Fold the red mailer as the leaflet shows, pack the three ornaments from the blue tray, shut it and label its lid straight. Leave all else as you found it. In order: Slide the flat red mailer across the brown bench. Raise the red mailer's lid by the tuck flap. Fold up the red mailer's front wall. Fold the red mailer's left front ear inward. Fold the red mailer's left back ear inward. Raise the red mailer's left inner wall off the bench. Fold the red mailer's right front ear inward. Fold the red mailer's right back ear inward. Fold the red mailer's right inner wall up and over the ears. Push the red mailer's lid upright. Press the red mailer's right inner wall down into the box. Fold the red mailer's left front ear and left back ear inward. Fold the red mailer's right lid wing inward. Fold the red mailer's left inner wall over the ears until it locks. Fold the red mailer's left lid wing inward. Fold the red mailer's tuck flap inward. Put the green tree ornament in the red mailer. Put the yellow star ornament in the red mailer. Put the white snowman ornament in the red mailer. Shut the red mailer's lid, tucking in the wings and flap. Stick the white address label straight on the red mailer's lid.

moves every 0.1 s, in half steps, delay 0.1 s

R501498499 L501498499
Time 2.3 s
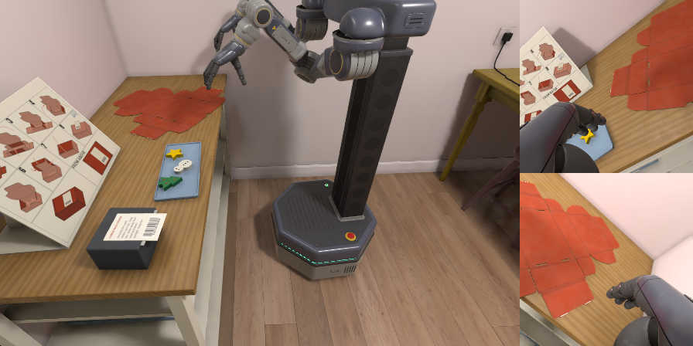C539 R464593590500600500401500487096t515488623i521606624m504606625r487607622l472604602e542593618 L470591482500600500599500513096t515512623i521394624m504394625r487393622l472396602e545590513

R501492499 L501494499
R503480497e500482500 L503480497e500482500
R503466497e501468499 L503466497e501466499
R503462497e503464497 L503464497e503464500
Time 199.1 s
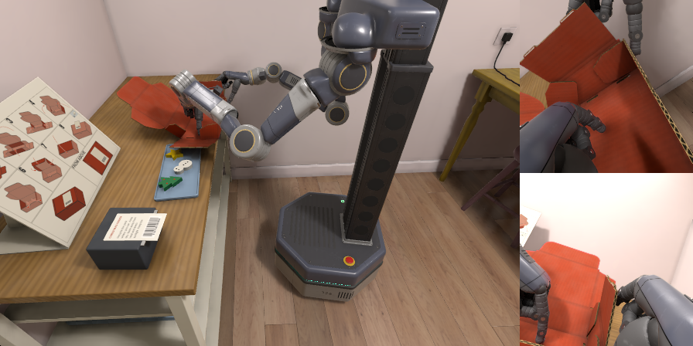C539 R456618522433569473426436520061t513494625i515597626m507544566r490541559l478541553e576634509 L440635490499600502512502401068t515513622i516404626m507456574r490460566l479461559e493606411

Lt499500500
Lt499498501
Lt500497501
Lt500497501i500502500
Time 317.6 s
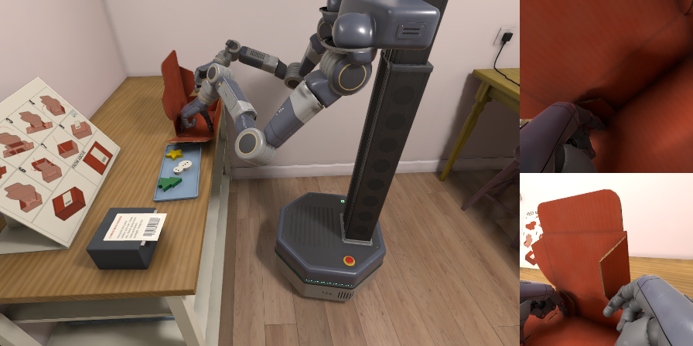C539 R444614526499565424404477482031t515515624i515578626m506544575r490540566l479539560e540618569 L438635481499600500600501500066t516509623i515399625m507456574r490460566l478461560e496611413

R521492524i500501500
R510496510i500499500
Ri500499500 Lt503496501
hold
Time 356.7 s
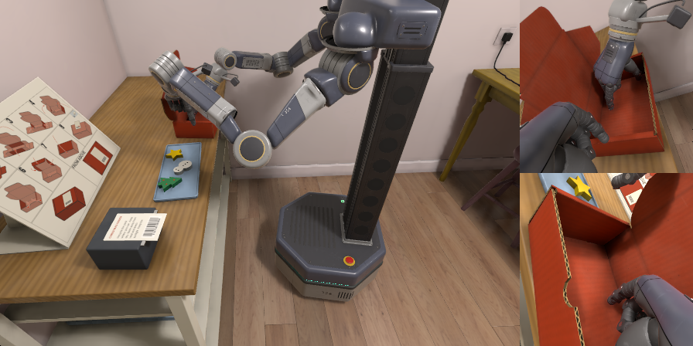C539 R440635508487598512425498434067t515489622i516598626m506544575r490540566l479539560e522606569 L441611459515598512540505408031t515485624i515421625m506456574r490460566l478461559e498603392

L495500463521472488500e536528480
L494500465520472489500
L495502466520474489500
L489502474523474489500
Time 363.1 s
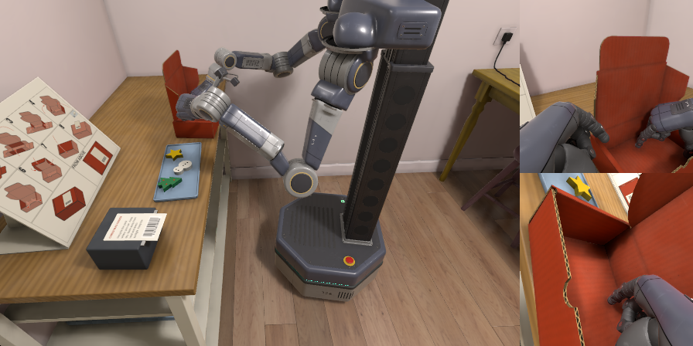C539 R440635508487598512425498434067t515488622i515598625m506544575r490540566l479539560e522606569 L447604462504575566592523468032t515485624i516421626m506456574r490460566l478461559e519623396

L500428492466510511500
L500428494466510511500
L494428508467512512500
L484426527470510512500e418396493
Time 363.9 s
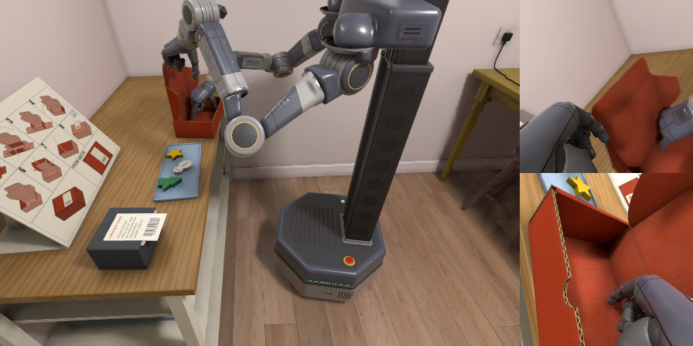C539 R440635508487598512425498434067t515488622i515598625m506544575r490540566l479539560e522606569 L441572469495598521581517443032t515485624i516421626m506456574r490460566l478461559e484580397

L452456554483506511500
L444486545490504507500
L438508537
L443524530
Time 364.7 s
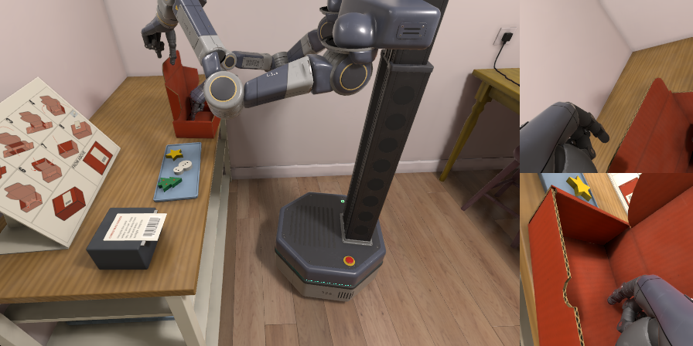C539 R440635508487598512425498434067t515489622i516598625m506544575r490540566l479539560e522606569 L423573483489599509577514438032t515485624i516421626m506456574r490460566l478461559e479574408

L528522498499498499500
L538510497497500497500
Ri502494501 L542504498496500496500
L544504497496500496500
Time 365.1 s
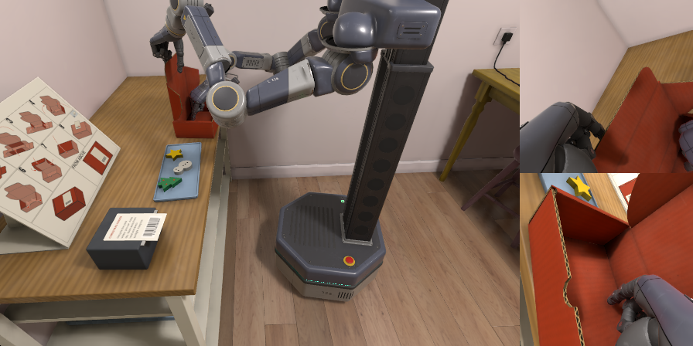C539 R440635508487598512425498434067t515489622i515598626m506544575r490540566l479539560e522606569 L430577483491599507578512438032t515485624i516420626m506456574r490460566l478461559e480577406

L544506497i500501499
L542508498499500496500
L542510498i500502499
L542512498i500503499e506510486
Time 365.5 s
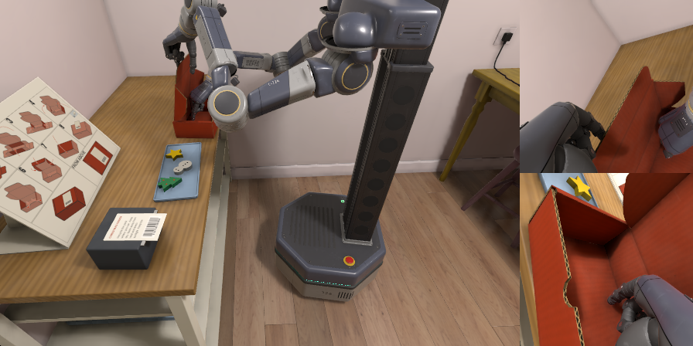C539 R440635508487598512425498434067t515489622i515598626m506544575r490540566l479539560e522606569 L440578482493600506578509438033t515485624i515419625m506456574r490460566l478461559e481579405

Ri502493502 L542516498
L541518497i501506500
L538524499
Ri502494501 L533528499500502500500i501508500
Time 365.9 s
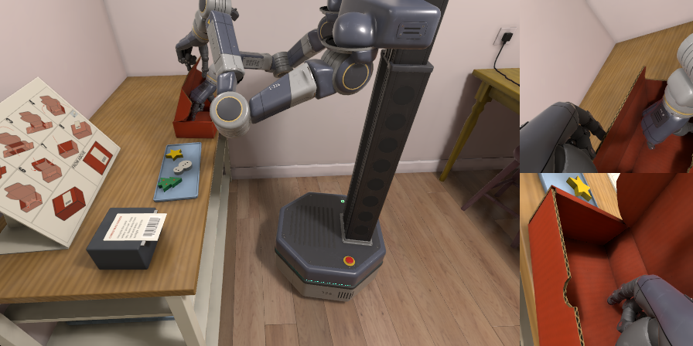C539 R440635508487598512425498434067t515489622i515598626m506544575r490540566l479539560e522606569 L449581482493600506578509439034t515485624i514416625m506456574r490460566l478461559e483583402

L521536499504502504500i502510500
Ri502495501 L506540500508502509500i502511500
L489540500510500513500i503511500
L475540499511500514500i502509500
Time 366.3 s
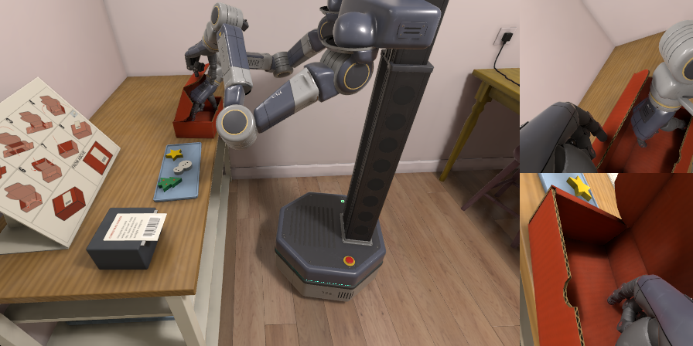C539 R440635508487598512425498434067t515489622i515598626m506544575r490540566l479539560e522606569 L452587482486598511577518439032t515485624i515421625m506456574r490460566l479461559e488592399

L466542499512500516500
L460544499514500517500
L462546498511500514500i499500501e543550484
Ri502493501 L470536498508498511500i499499501e534538487
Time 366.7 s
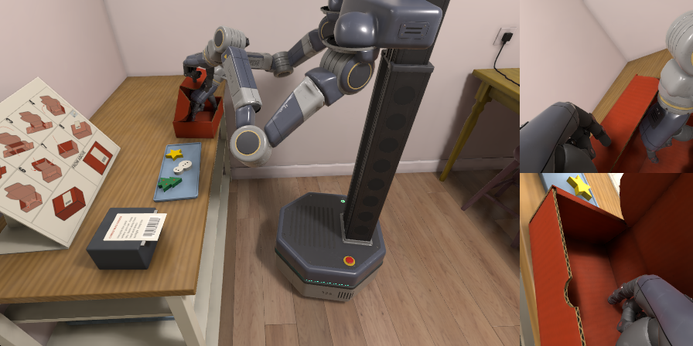C539 R440635508487598513425498434067t515489622i515599625m506544575r490540566l479539560e522606569 L446594482473593523573535441029t515485624i517427625m506456574r490460566l479461559e497604395

L480520497504498507500i499497501
Ri503493502 L490504498i499496500
L497480500500500500500i499496500
L504458496i499497500
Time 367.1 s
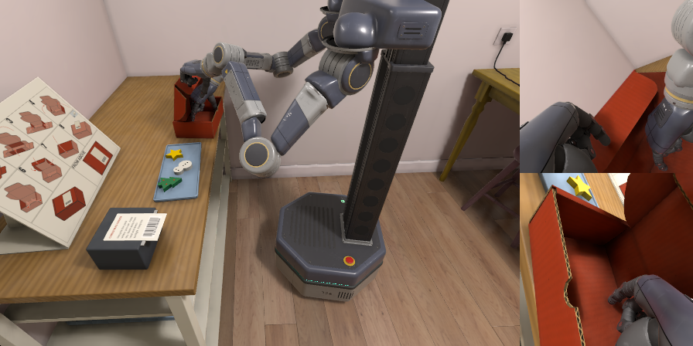C539 R440635508487598512425498434067t515489622i515598626m506544575r490540566l479539560e522606569 L443595482468591526571541443030t515485624i515424626m506456574r490460566l479461559e498605394

L519444485i499497500
L530440474
Ri502494501 L532450470
L527464474i501500500
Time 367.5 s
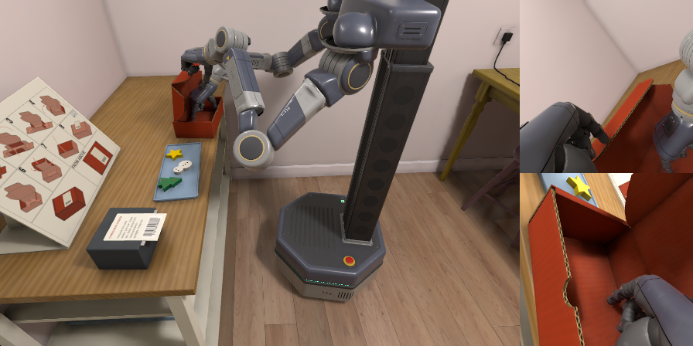C539 R440635508487598512425498434067t515489622i516598626m506544575r490540566l479539560e522606569 L448583478468591526571541443032t515485624i514421626m506456574r490460566l479461559e495599392

L516480485
L504494496
hold
hold
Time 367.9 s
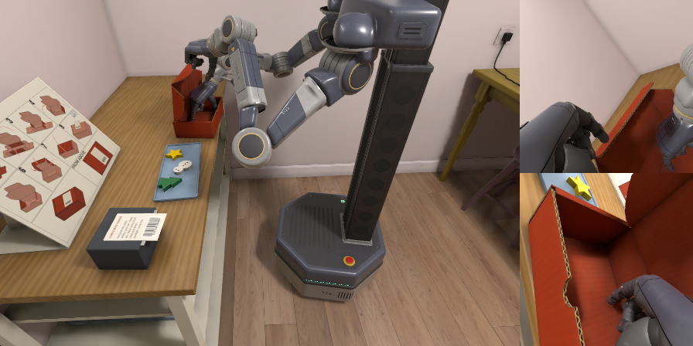C539 R440635508487598512425498434067t515489622i516598626m506544575r490540566l479539560e522606569 L451579475468591526571541443032t515485624i515421626m506456574r490460566l479461559e494597391

hold
Ri502493502
hold
hold
hold
Ri502494501
hold
Ri501495501
hold
hold
Ri502495501
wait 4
Ri503494501
hold
hold
Ri502493502
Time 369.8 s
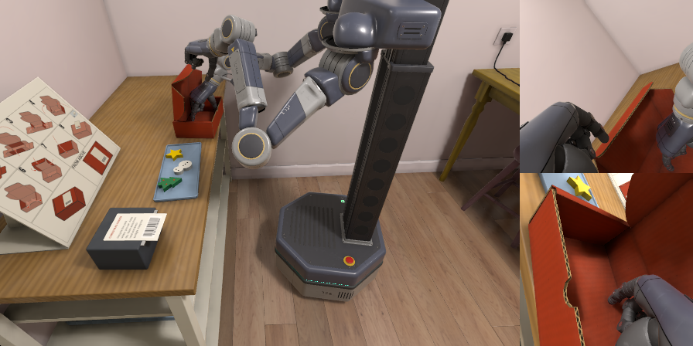C539 R440635508487598512425498434067t515489622i515598626m506544575r490540566l479539560e522606569 L451579475468591526571541443032t515485624i515421626m506456574r490460566l479461559e494597391

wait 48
R503512503t500517503i500488501 L505506468t500502500i500499500e520508475
R504492502t500520502i500487500 L507514435499502499500e543520453
R506466500i500488500 L499524418496506496500t500501500
R510440496t500504500i500499500 L488532415492512494500
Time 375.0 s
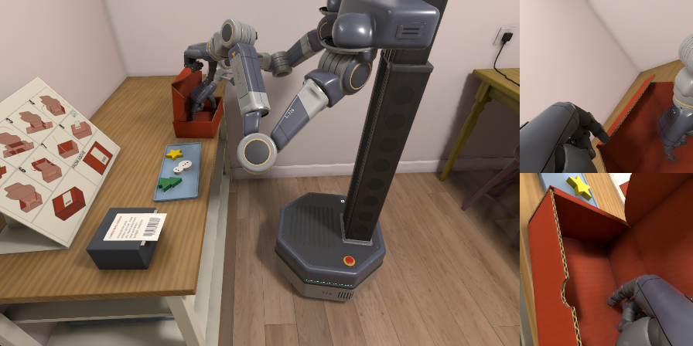C539 R440634508489599513425501434047t515504625i515588626m506544575r490540566l479539560e520604569 L452582466469592525571540442034t515487624i515420626m506456574r490460566l479461559e502601384

R514424495t500512500i500490500m500500498r500501498l500501499 L479540418489516491500
R517424495t500502500i500497500m500500499r500501500l500501500e479460509 L472546419487518490500
R526430498497504497500t500501500 L469548419486518491500
R538440502492510494500m500500501r500500501 L469548419487518493500
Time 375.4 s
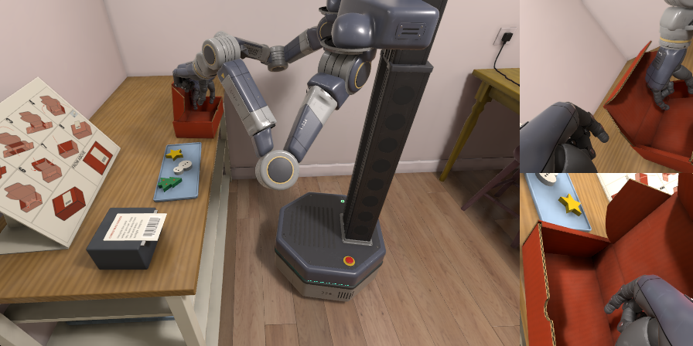C539 R443618508489599514424501435036t515512625i515582626m506544574r490541566l479540559e516596571 L447591447478595521565530431034t515487624i515420626m506456574r490460566l479461559e512605377

R556450510485516490500i500501500l500499500 L468548420487518493500
R565460521482520487500 L468548420486518491500
R554474542486516488500 L469546422486518491500e499480482
R538482566492512491500 L471546420486518491500e495476483
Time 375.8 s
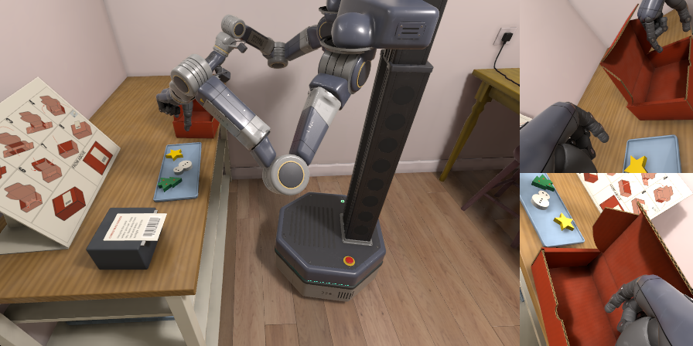C539 R456607511498600503417500444039t515510625i515584626m506544574r490541566l478539560e521598575 L440602429487598514556519420034t515487624i515420626m506456574r490460566l479461559e514603374

R525484584 L469548422486518491500e489476488
R516488595499504499500 L468548423487518493500e483474494
R513490601 L471546423487518493500e477470497
R512490596500502500500 L473544429487518493500e475468499
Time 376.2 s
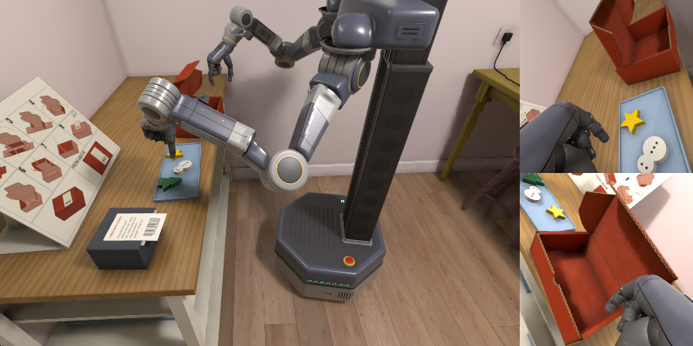C539 R460604530500600501414501449039t515510625i515584626m506544574r490541566l478539560e532599583 L433613411496600506545508411034t515487624i515420626m506456574r490460566l479461559e511597372

R510492579 L481532449490512496500e477474500
R507494557501502499500 L488518470494506497500
R505496528 L497506486
R503498509 L502500496
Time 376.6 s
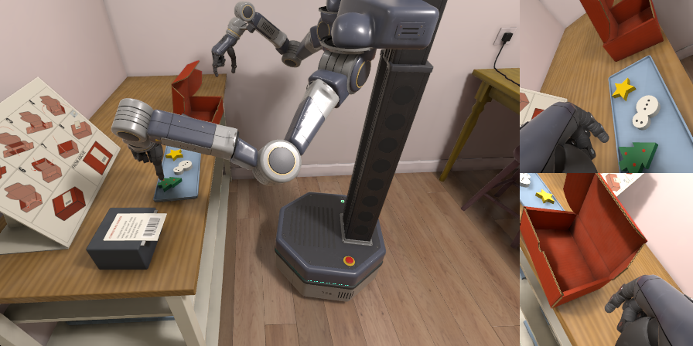C539 R462603545501600501414501450039t515510625i515584626m506544574r490541566l478539560e537599586 L429619400500600501538501408034t515487624i515420626m506456574r490460566l479461559e508593372

hold
hold
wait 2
R503498500 L504498502
R504498502
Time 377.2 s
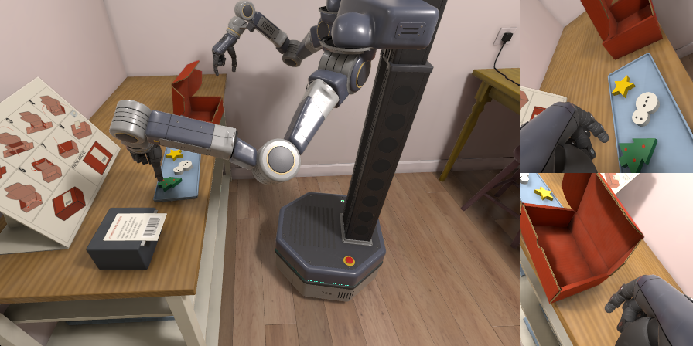C539 R462603545501600501414501450039t515510625i515584626m506544574r490541566l478539560e537599586 L429619400500600501538501408034t515487624i515420626m506456574r490460566l479461559e508594372

hold
hold
hold
L508516511t500496500i500503500
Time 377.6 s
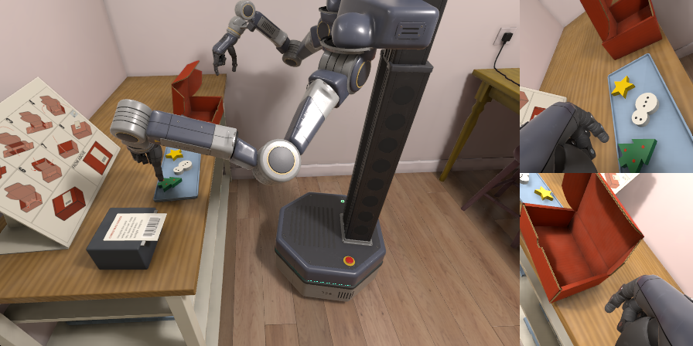C539 R462603546501600501414501450039t515510625i515584626m506544574r490541566l478539560e538599586 L429619400500600501538501408034t515487624i515420626m506456574r490460566l479461559e508594372

L514534523t500492499i500508499m500500497r500500497l500499498
L514542523t500497500i500503500m500500499r500500499l501500500
L510540519t500502500i500498500m500500501r500500501
L505536511
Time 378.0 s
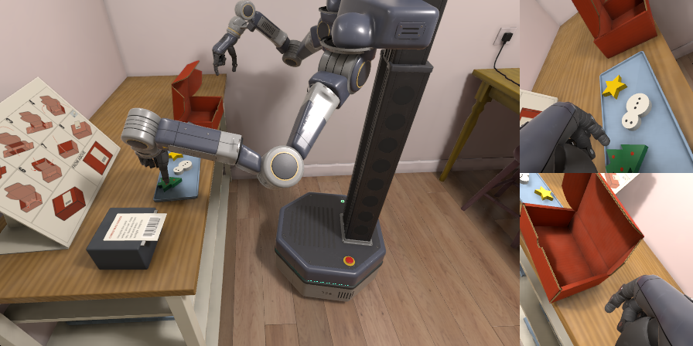C539 R462603546501600501414501450039t515510625i515584626m506544574r490541566l478539560e537599586 L432628405500600501538501408028t515483624i515424625m506456573r490460565l479461559e511600374

L503530503l500500501
L503522500
L503516500
L501508501
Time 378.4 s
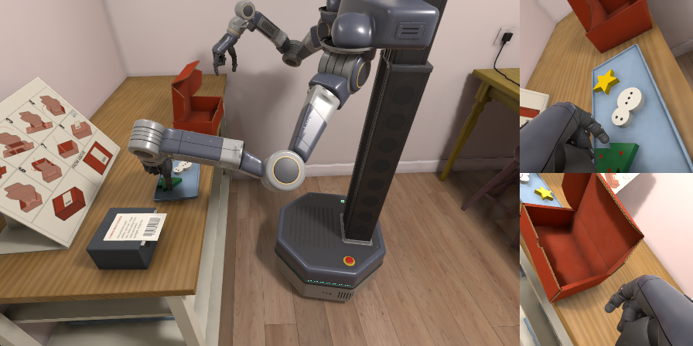C539 R462603546501600501414501450039t515510625i515584626m506544574r490541566l478539560e537599586 L432633405500600501538501408031t515485624i515422625m506456574r490460566l479461560e512602375

hold
hold
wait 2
Lt500496500i500504500
Lt500495500i500505500
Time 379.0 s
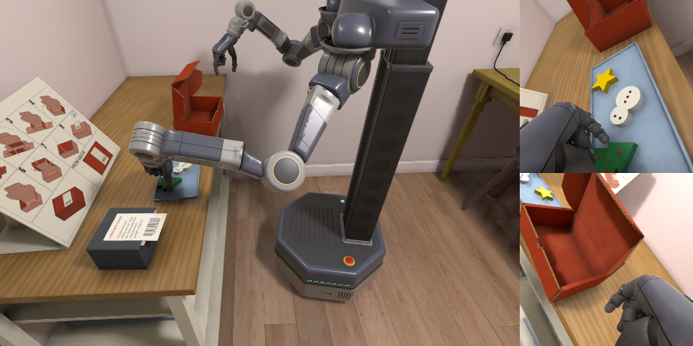C539 R462603546501600501414501450039t515510625i515584626m506544574r490541566l478539560e537599586 L432634405500600501538501408030t515484624i515423625m506456574r490460566l479461560e512603375

Li500505500
Lt500496500i500505500
Lt500497500i500505500
Lt500497500i500505500
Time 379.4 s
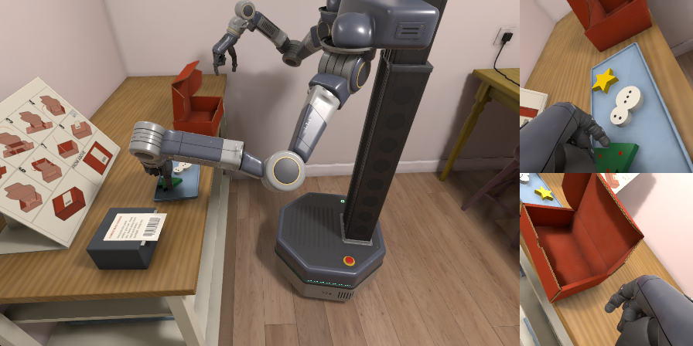C539 R462603546501600501414501450039t515510625i515584626m506544574r490541566l478539560e538599586 L432634405500600501538501408022t515479624i515429625m506456574r490460566l479461560e512603375

Lt500497500i500505500
Lt499500500i500501500
Lt500495499i500506498m500500499r500500499l500500499
Lt501490498i501510497m500500497r500500497l500500497
Lt501487498i501512497l501500497
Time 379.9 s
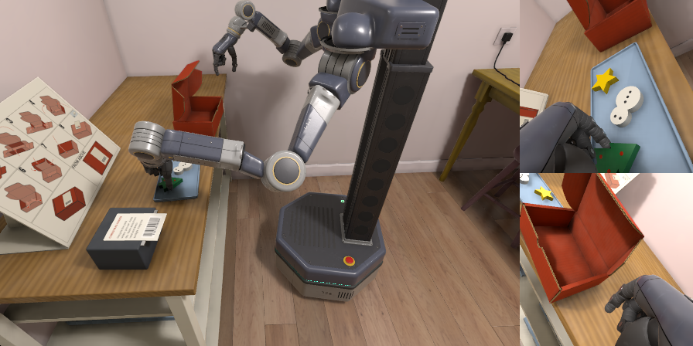C539 R462603546501600501414501450039t515510625i515584626m506544574r490541566l478539560e538599586 L432634405500600501538501408020t515479624i515432625m506456574r490460566l479461559e512603375

Lm500500497r500500497
Lt501489498i501510498m500500497r500500497l501499497
Lt501494499i501506499m500500497
Lt500495499i501505499m500500497r500500497l500500498
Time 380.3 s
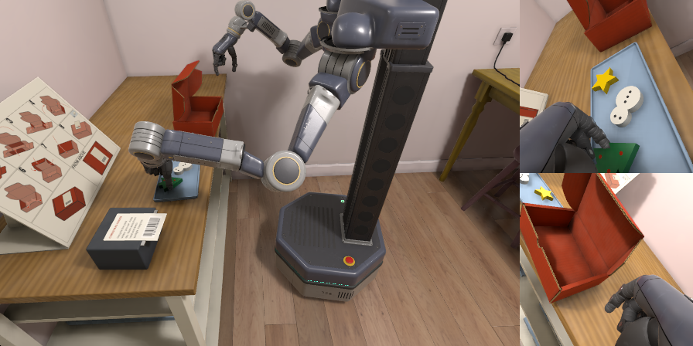C539 R462603546501600501414501450039t515510625i515584626m506544574r490541566l478539560e537599586 L432634405500600501538501408018t515477624i515432625m507456570r490460562l479461555e512603375

Lm500500497l500499498
Lm500500497r500499498
hold
hold
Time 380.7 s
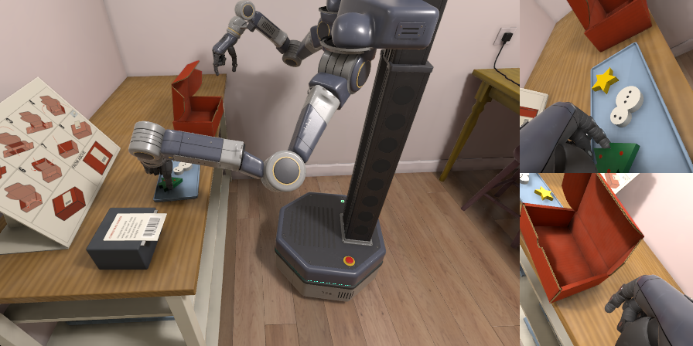C539 R462603546501600501414501450039t515510625i515584626m506544574r490541566l478539560e538599586 L432634405500600501538501408019t515478624i515432625m507456566r490459559l479459553e512603375

L501482499
L503466500
L507456510e493482490
L514454523500496500500
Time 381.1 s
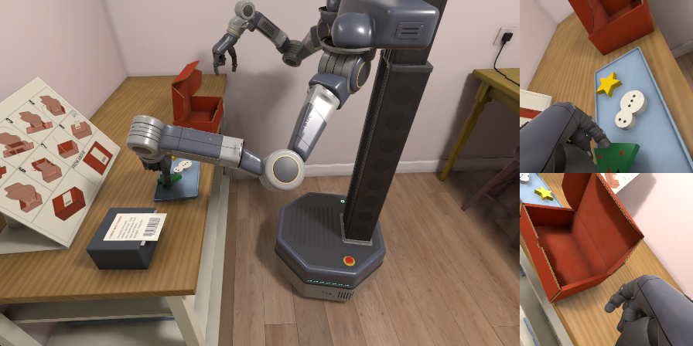C539 R462603546501600501414501450039t515510625i515584626m506544574r490541566l478539560e537599586 L432628406500600501538501408019t515478624i515432625m507456565r490459559l479459553e511600374

L524456546500490500500
L534460570500486500500
L539462581500484500500r500499500
L542462584500482500500t501493499i501507499r500499499
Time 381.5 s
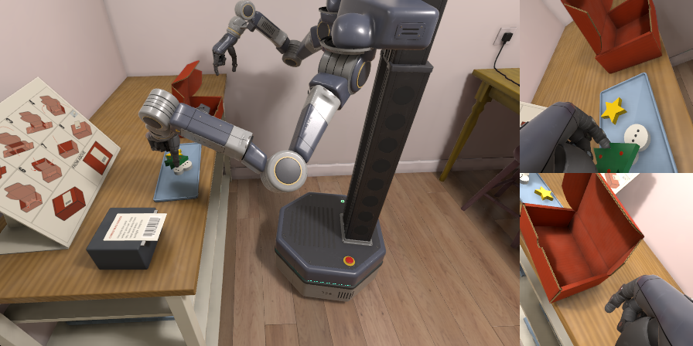C539 R462603546501600501414501450039t515510625i515584626m506544574r490541566l478539560e537599586 L438618420500600500547500412019t515478624i515432625m507456565r490459559l479459553e513603374

L545464584500482500500t501491498i501508498m500499499l500499499e497504508
L548466584500486500500t501490498i501510498m500499498r499499498e489498508
L548468584501488499500t501489498i501511498l500499499e481496512
L546468586501490499500t501488497i502512497r500499498l500500499
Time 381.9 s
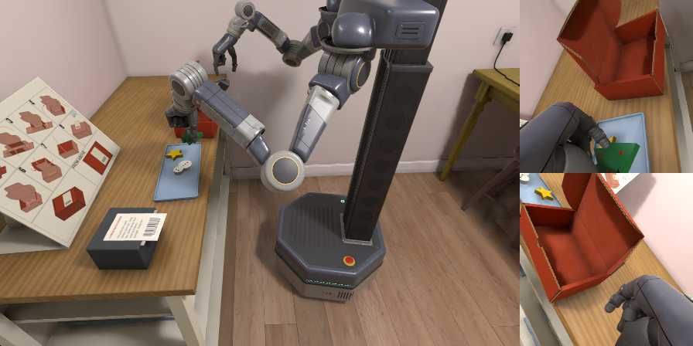C539 R462603546501600501414501450039t515510625i515584626m506544574r490541566l478539560e537599586 L448611439500600500557500418019t515477624i515432625m507455564r490458557l478458552e511603376

L542470587501492499500m500500499
L541472589500492500500t501486497i502513496
L538476591500492500500t501488498i501511497
L532480594501492499500t500493499i500507499
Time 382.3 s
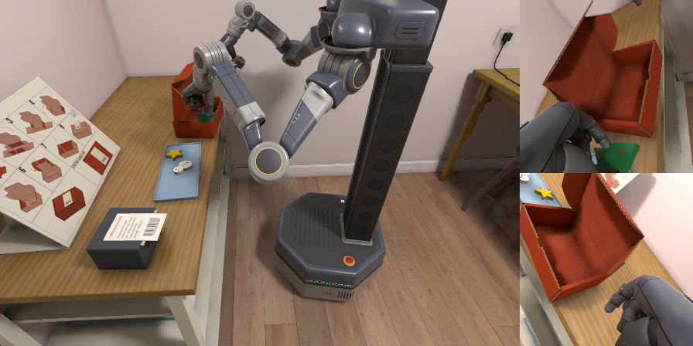C539 R462603546501600501414501450039t515510625i515584626m506544574r490541566l478539560e537599586 L457605459500600500562500422018t515477624i516433625m507455563r490457556l478458551e501600384

L525484595501492499500t500494499i500505499m500500501e445474553
L521488597500492500500m500500502r500500501l500500501e446470560
L511494598501492501500r500501502e452474568
L502502598501492501500m500501502l501501502
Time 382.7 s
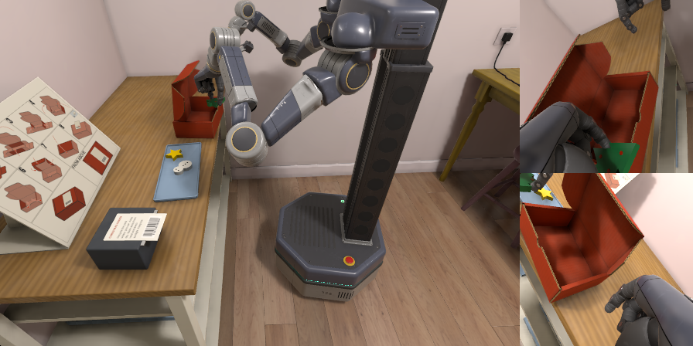C539 R462603546501600501414501450039t515510625i515584626m506544574r490541566l478539560e537599586 L461603481500600500567500426019t515477624i515432625m507455564r490458557l478458552e490594397

L495508599500494500500t500493499i500507499
L489512596500494500500t501492499i501509498
L481518590501492501500t500491499i501510498m500499499r499499499l500499499
L474522580501492501500t501489498i502511497m500499498r499499498e486486563
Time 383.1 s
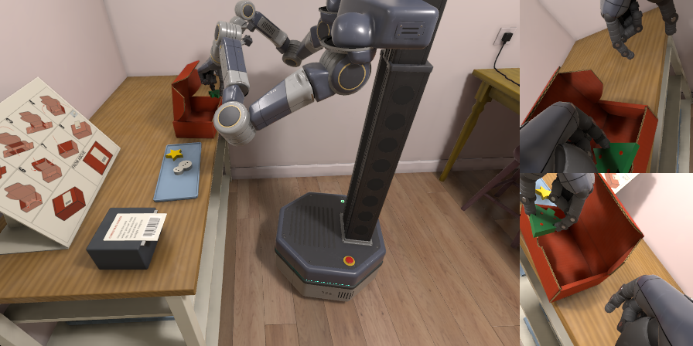C539 R462603546501600501414501450039t515510625i515584626m506544574r490541566l478539560e537599586 L458606503500600500571500429018t515477624i515432625m507456565r490458558l479459553e483591415

R501498499 L466530554t501488497i502512497m500499498
L460538527t501486497i502513497l500500499
L460546508503500500500m500500499
L465548501
